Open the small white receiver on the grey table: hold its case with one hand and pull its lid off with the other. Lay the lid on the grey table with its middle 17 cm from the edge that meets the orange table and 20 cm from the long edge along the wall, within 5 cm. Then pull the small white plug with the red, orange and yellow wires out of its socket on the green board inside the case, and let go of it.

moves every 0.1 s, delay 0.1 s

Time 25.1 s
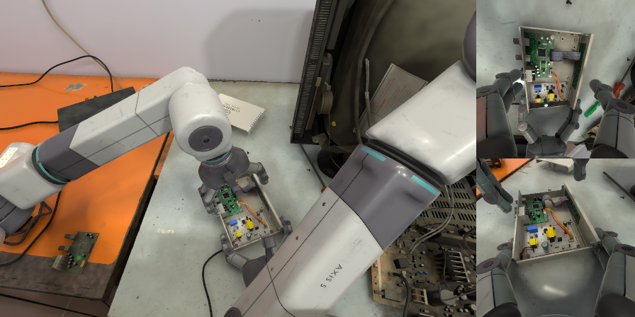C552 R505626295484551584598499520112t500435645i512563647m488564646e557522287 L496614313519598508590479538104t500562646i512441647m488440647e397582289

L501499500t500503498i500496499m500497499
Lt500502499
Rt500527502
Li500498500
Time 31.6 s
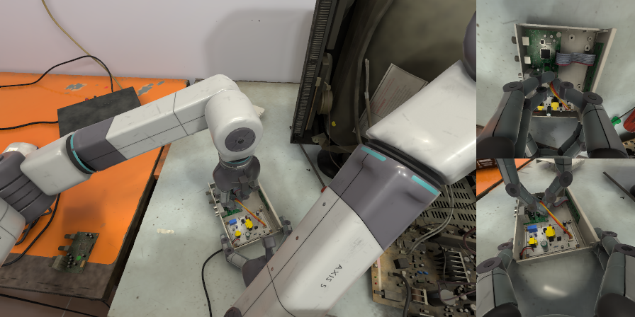C552 R505626296484551584598499520112t500434646i512563647m488563647e557522287 L497622313500600500593500536000t500502643i512490645m488498645e406579295

hold
Ri500491502 L503499500
L507499500
L511499499
L512500499
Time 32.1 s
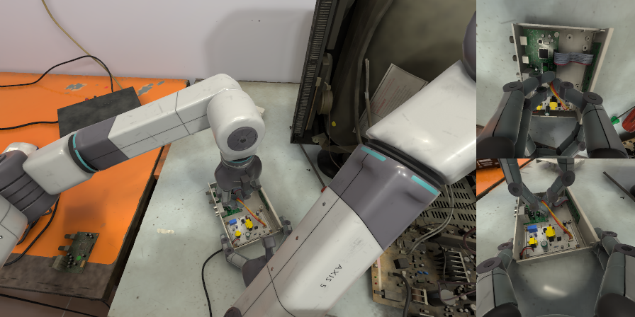C552 R505626296484551584598499520112t500434646i512563647m488563647e557522287 L498622314500600499593500536000t500502643i512490645m488498645e407579295

L511503499
L508506499
Rt500531501 L505507499
L502506499
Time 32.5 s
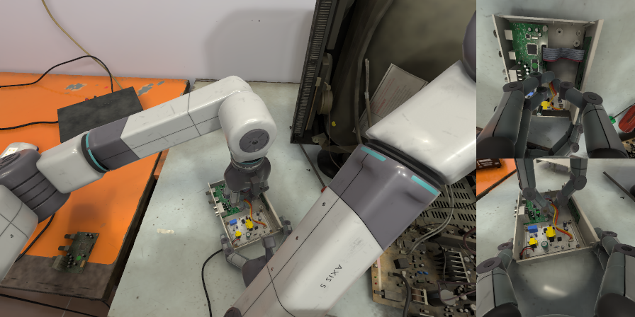C552 R505626295484551584598499520112t500434646i512563647m488563647e557522287 L502623314500600499593500536000t500502643i512490645m488498645e411580296

hold
Ri500491501
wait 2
Lt500487492i500511495m500509495
Lt500498497i500505498m500500498
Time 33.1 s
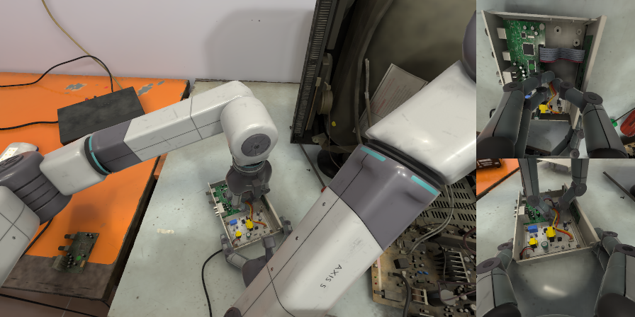C552 R505626295484551584598499520112t500435645i512563646m488564646e557522287 L502625314500600499593500536000t500502643i512490645m488498645e411580296

Lt500510502i500497501m500490502
Rm500465501 Lt500514502i500495501m500487502
Lt500515503i500494501
Rt500530502i500492502 Lt500508502
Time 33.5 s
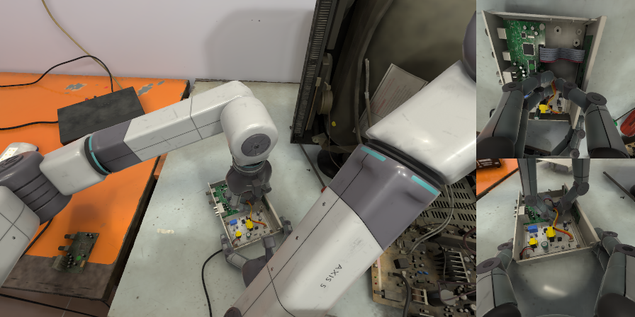C552 R505626295484551584598499520112t500435645i512563646m488564646e557522287 L502625314500600499593500536003t500510644i512488646m488491646e411580296

Lt500503501i500498501
Lt500502501
Li500497501
Li500497501
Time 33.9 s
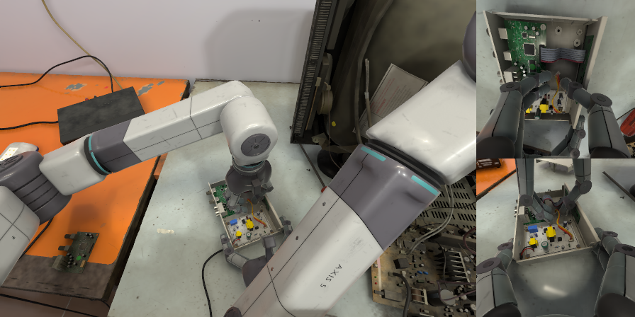C552 R505626296484551584598499520112t500435645i512563646m488564646e557522287 L502625314500600500593500536013t500516645i512486646m488485647e411580296

Lt500502500
hold
Li500496501
Rt500527503i500494502m500467502 L501498499t500503501
Rt500526503i500495502m500468502 L501496499
Rt500523505i500498503m500470504 L501492499
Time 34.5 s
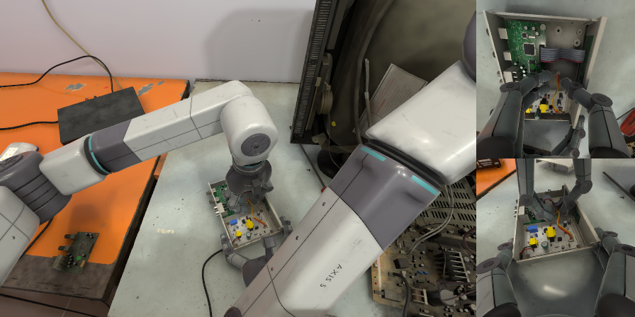C552 R505626296484551584598499520112t500435645i512564647m488564646e557522287 L502625314500600500593500536014t500516645i512486646m488485647e411580296

Rt500521505i500499503m500472505 L500488499
Ri500499502 L500483499502500500500t500499500i500501500
Rt500516505i500501501m500476506 L500476499504500498500i500502500
Rt500514505i500501501m500477506 L498472499506500497500t500502500i500498500m500496500
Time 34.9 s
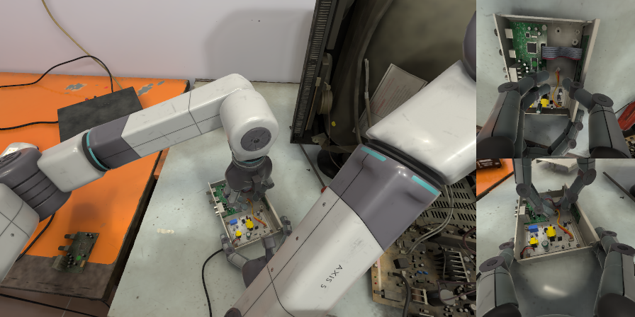C552 R505626295484551584598499520114t500435647i512567648m488565648e557522287 L502621314500600500593500536018t500518646i512483647m488485647e411579297

Rt500510504i500504500m500480506 L495473499508500496500
R501494497t500507503i500503500m500481505 L491477499508500496500t500505500i500496500m500495500
R502485492499502501500t500505503i500503500m500482505e504489496 L488479500508500495500t500505500i500495500m500494500
R503473488497504502500t500504502i500502499m500484504 L486481500509500495500m500496500
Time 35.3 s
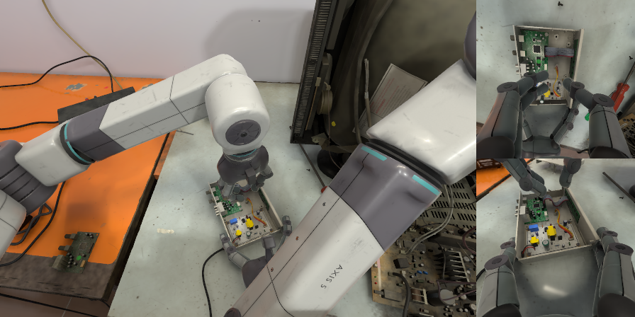C552 R505625295484551584598499520119t500434649i512572648m488566650e557522287 L500610314506599511593491536022t500520646i512481647m488481647e407574297

R503465487494508505500t500505502m500485504 L486482499509500495500t500507500i500493500m500493500
R501467491491511507500t500505501m500487503 L486484499508500496500t500503500i500496500m500497500
R498474496489512507500t500503501i500501499m500488503 L486484500508500495500t500508500i500492500m500492500
R496479498487512506500t500502500m500490502 L485484500509500495500t500503500i500497500m500497500
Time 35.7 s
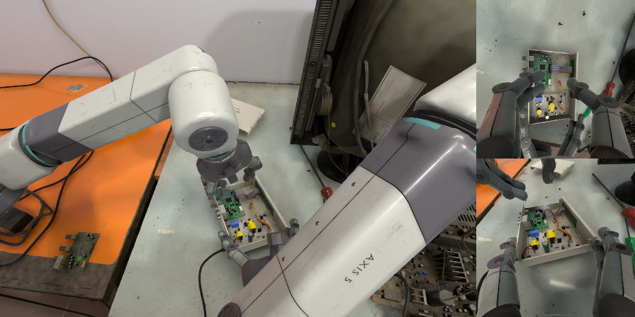C552 R506614291489557581599506509122t500431648i512573647m488566650e566515284 L495604315513596523592479534035t500527646i512475647m488475647e397572294

R494479498486511506500t500501500m500492501 L485484499509500496500t500507500i500493500m500492500
R493475496485510505500t500501500m500494501 L485483499508500496500t500502500i500497500m500497500
R494473494484508504500t500501500m500498500 L486483500508500495500t500507500i500492500m500493500
R494475494485507503500t500496499m500509497 L488485500508500496500t500503500i500497500m500497500
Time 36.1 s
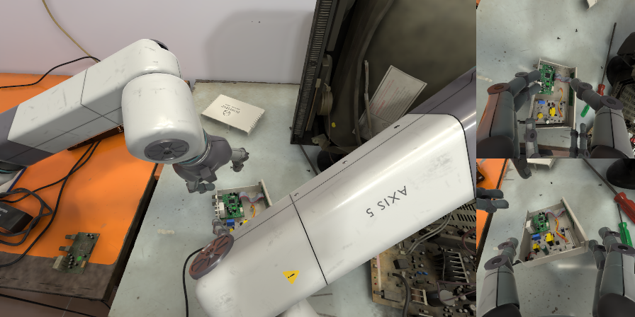C552 R504605289497572569599514490120t500431648i512574647m488560651e578512281 L488597315520592535590469530047t500533646i512469647m488468647e387569288

R495480495488505503500t500494498m500513496 L490488499506500497500t500508500i500492500m500492500
R497487497493503502500 L494492499504500498500t500509500i500491500m500491500
Rm500507498
hold
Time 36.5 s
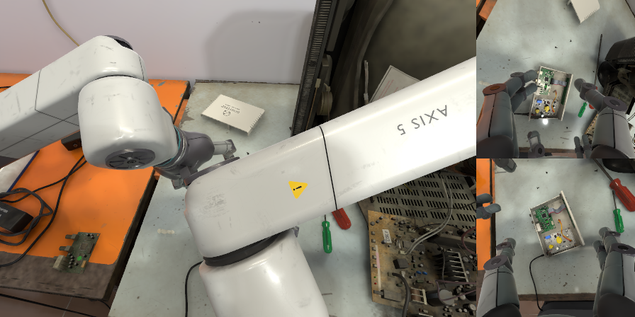C552 R502597288498583556597515480126t500426646i512574647m488571648e585512280 L484592316524587543588462527062t500540646i512461647m488461647e380567284

R501499498500500500500 Lt500502499
hold
hold
hold
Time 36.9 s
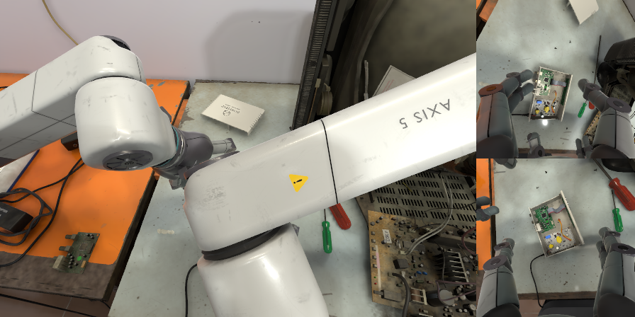C552 R502597287499583555597515480126t500425646i512574647m488574647e585512279 L484592316525587543588461527070t500545645i512457647m488457647e380567283

hold
hold
hold
hold
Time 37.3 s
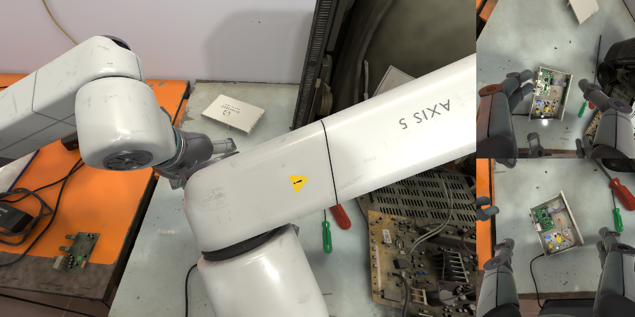C552 R502597287499583556597515480126t500425646i512574647m488574647e585512279 L484592316525587543588461527071t500545645i512457647m488457647e380567283

hold
hold
hold
hold
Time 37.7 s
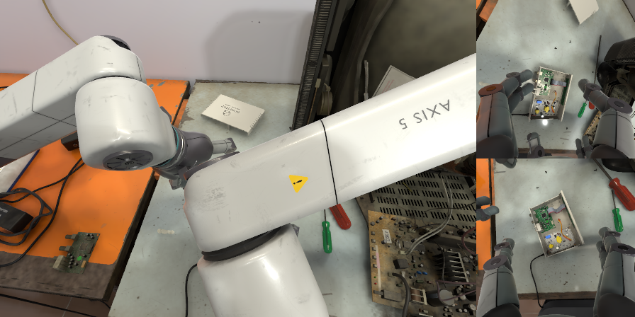C552 R502597287499583556597515480126t500425646i512574647m488574647e585512279 L484592316525587543588461527071t500545645i512457647m488457647e380567283

hold
hold
hold
hold
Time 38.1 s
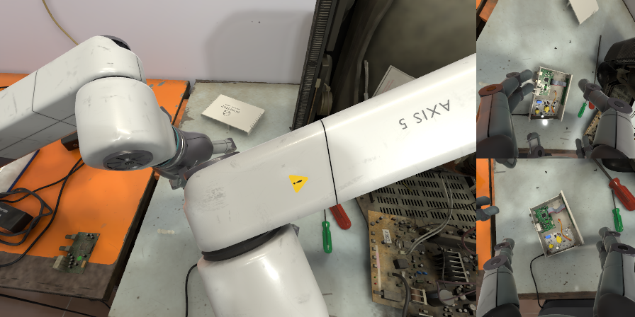C552 R502597287499583556597515480126t500425646i512574647m488574647e585512279 L484592316525587543588461527071t500545645i512457647m488457647e380567283

hold
hold
hold
hold
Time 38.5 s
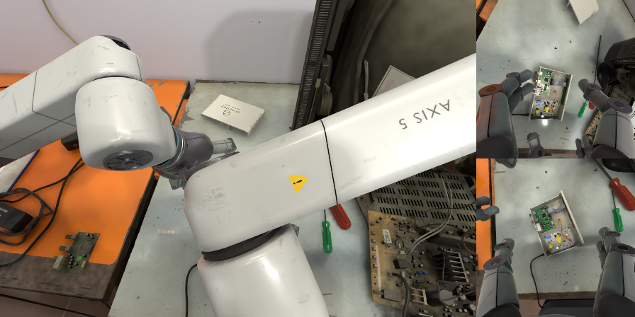C552 R502597287499583556597515480126t500425646i512574647m488574647e585512279 L484592316525587543588461527071t500545645i512457647m488457647e380567283

hold
hold
hold
hold
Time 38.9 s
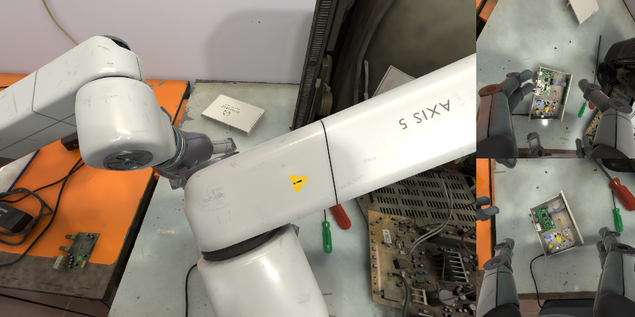C552 R502597287499583556597515480126t500425646i512574647m488574647e585512279 L484592316525587543588461527071t500545645i512457647m488457647e380567283

done
